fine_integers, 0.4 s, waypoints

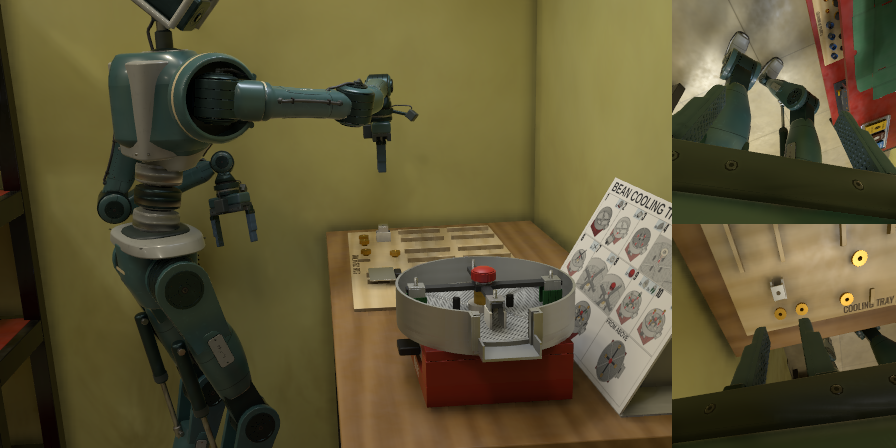R 571 -38 213, 0 0 -100, -52 -85 0, 31. L 227 156 37, 0 -24 -97, 44 -87 22, 110. Base. Camera -544 -1662 549, 50 83 -24, 85 -52 -5
57137,-3804,21256,30221,-8480,-6,3056,22732,15636,3654,28295,6538,-781,11000,0,0,0

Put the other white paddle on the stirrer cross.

57117,-3860,21269,30233,-8346,0,3056,22735,15598,3685,28313,6528,-670,11000,629,1418,-1
